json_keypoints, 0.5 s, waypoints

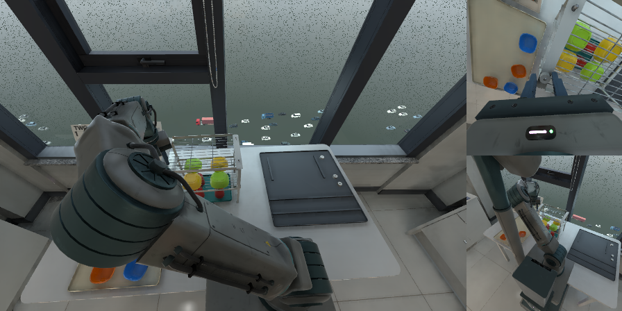R 414 382 297, 1 -1 -100, 45 -89 1, 31. Base. Camera 2 146 791, 66 -4 -75, -6 -100 0
{"arm": {"points": [412.7, 383.5, 417.4, 402.3, 404.7, 297.0, 425.0, 359.2, 297.8]}, "base": [0.0, 0.0, 0.000]}

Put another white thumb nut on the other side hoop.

{"arm": {"points": [417.2, 368.1, 447.4, 404.0, 388.1, 327.1, 431.4, 345.3, 327.7]}, "base": [0.7, 0.0, 0.001]}
